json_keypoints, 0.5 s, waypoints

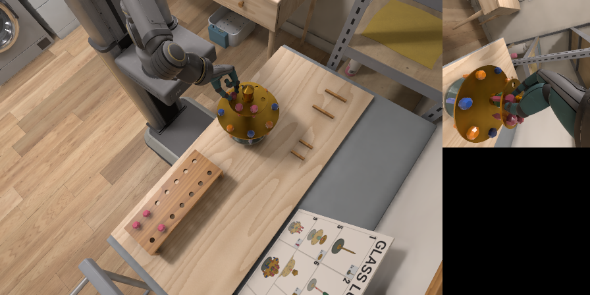R 435 -27 207, 48 -2 -88, 6 100 1, 8, tips 13 24 104, 13 53 105, 5 38 53. Base. Camera 705 -328 804, -30 24 -92, 77 63 -8
{"arm": {"points": [378.2, -25.0, 312.7, 434.5, -41.6, 207.1, 436.2, -13.3, 207.3], "thumb": [12.8, 24.3, 104.2], "index": [12.9, 52.9, 105.2], "middle": [5.1, 37.6, 52.9]}, "base": [0.0, 0.0, 0.000]}

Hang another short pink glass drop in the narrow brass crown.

{"arm": {"points": [377.6, -25.4, 315.4, 433.7, -42.8, 209.6, 435.4, -12.5, 209.9], "thumb": [12.7, 23.2, 104.2], "index": [12.9, 53.9, 105.2], "middle": [5.1, 37.7, 52.8]}, "base": [0.0, 0.1, 0.000]}
